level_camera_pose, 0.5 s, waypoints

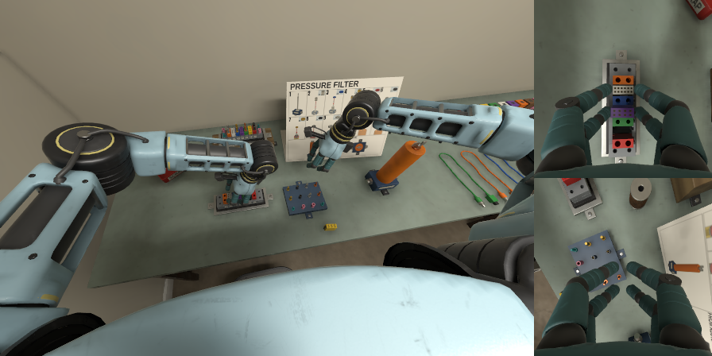R 158 475 350, -24 97 5, 19 0 98, 9, tips 19 -13 131, 19 12 131, -19 12 131, -19 -13 131. L -113 542 270, -46 89 0, -17 -9 98, 28, tips 19 22 131, 19 -22 131, -19 -23 131, -19 24 132. Base. Head -11 58. Camera 616, 0 85 52, 100 0 0
R540619338476597505519500598009t500500500i500500500m500500500r500500500 L472635317454589500483491598028t500500500i500500500m500500500r500500500 B500500500 E500500

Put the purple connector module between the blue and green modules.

R540619338476597505519500598010 L472636318453588492483500599027i500499500m500519493r500479493
